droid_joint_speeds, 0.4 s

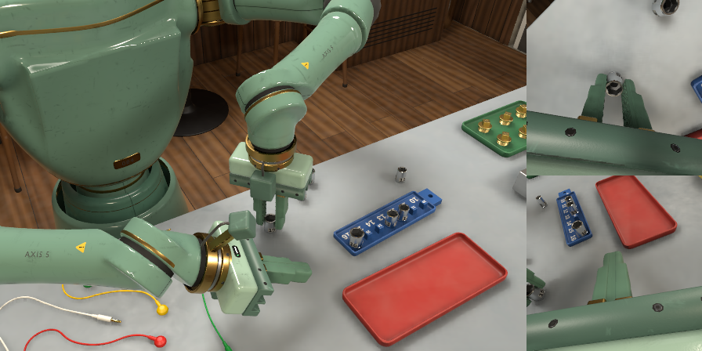R joints 95 23 -76 75 -84 45 -50, 693 40 59, 26 85 -47, 96 -30 0, 0. L joints 121 24 -100 94 130 -101 46, 564 86 26, 0 0 -100, 81 58 0, 20. Torso joints 136. Camera 1001 -233 575, -62 44 -65, 58 82 0

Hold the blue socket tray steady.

[0.00, 0.00, 0.00, 0.00, 0.00, 0.00, 0.00, 1.00, 0.12, 0.03, 0.13, -0.11, 0.25, -0.27, -0.43, 1.00, 0.000]
